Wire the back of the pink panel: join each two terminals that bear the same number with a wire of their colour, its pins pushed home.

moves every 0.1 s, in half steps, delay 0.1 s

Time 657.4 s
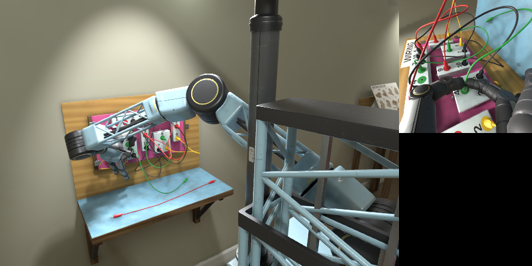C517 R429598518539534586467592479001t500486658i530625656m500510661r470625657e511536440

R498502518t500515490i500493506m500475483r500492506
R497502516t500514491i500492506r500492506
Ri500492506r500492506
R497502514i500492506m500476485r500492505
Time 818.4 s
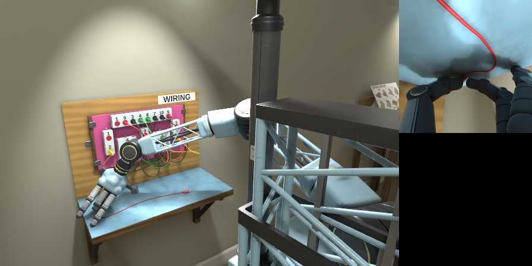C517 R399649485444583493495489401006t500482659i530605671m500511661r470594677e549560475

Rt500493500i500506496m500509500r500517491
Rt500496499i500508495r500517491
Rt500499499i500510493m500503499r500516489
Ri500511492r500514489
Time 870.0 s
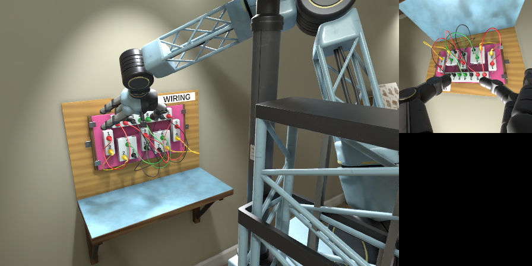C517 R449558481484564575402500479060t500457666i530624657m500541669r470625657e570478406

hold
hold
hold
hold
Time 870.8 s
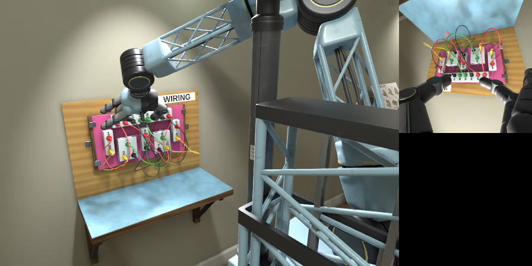C517 R449558481484564575402500479060t500457666i530624657m500541669r470625657e570478406

hold
hold
hold
hold
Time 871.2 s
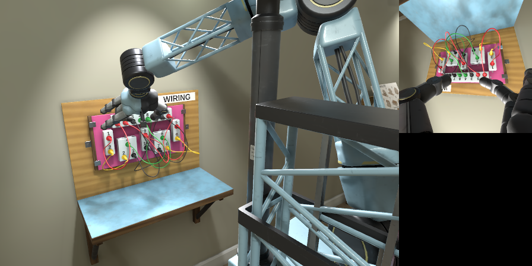C517 R449558481484564575402500479060t500457666i530624657m500541669r470625657e570478406

done
